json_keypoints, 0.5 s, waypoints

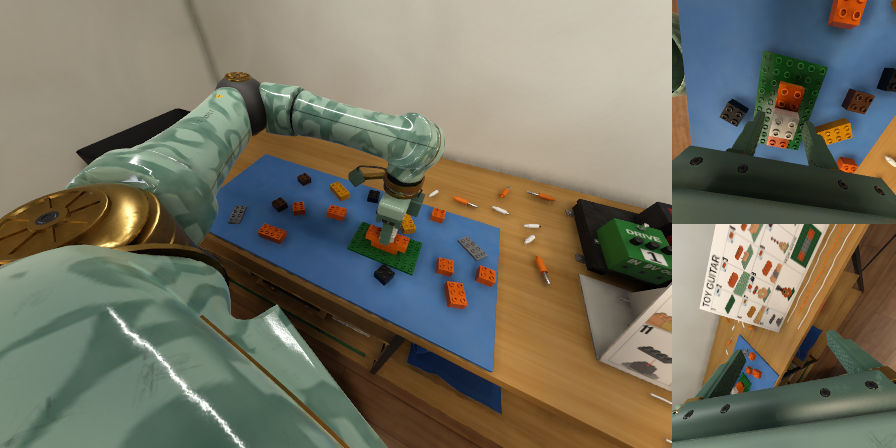R 386 -378 298, 64 19 -74, -36 -78 -51, 110. L 470 211 74, 0 0 -100, 93 36 0, 51. Base. Head 47 49. Camera 166 57 462, 44 48 -76, 74 -68 0
{"right": {"points": [308.9, -400.9, 387.1, 408.8, -326.9, 330.8, 362.4, -428.9, 264.7]}, "left": {"points": [469.5, 211.5, 193.9, 502.8, 223.9, 73.9, 436.9, 198.8, 73.8]}, "base": [0.0, 0.0, 0.000], "head": [0.826, 0.855]}

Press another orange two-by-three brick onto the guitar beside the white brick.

{"right": {"points": [308.8, -400.6, 387.1, 408.5, -326.7, 330.3, 362.2, -428.9, 264.7]}, "left": {"points": [462.8, 315.3, 203.5, 496.6, 328.0, 83.8, 431.0, 302.3, 83.3]}}
